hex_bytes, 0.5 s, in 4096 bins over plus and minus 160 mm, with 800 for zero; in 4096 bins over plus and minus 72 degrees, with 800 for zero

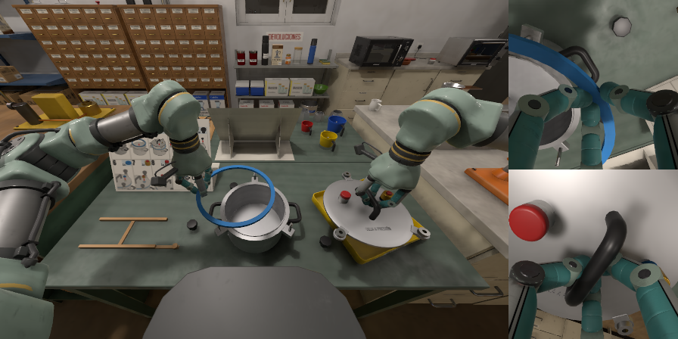R 312 370 277, 0 100 0, 100 0 -1, 0, tips 0 -9 144, 5 0 144, -4 1 144. L -153 369 316, -1 100 0, -100 -1 0, 5, tips 0 15 146, 6 -6 144, -5 -6 144. Base. Head 0 42. Camera 570, 0 68 74, 100 0 0

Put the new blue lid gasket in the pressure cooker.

800805801803800800AAA8008008008008008008008008007E762C9A5800800800F08800800800800800800800800800800800800800800
